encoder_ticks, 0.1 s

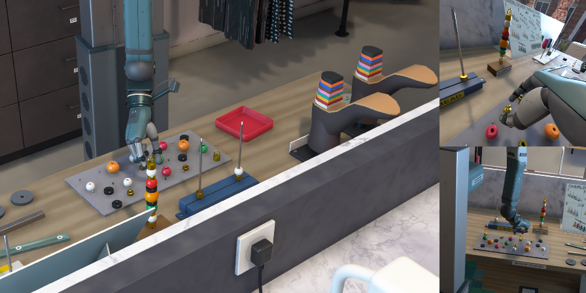R joints 27 87 99 -50 39, 513 -194 55, 37 24 -90, 54 -84 0, 17, tips 15 25 124, 15 70 125, 6 43 74. Torso joints 936. Base. Camera 1838 -828 1048, -72 44 -54, 50 86 4
2356,3038,3174,1479,2494,17,15,25,124,15,70,125,6,43,74,936,0,0,2048

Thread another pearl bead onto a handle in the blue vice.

2416,3039,3183,1469,2490,17,15,24,124,15,69,125,6,43,74,936,0,0,2048
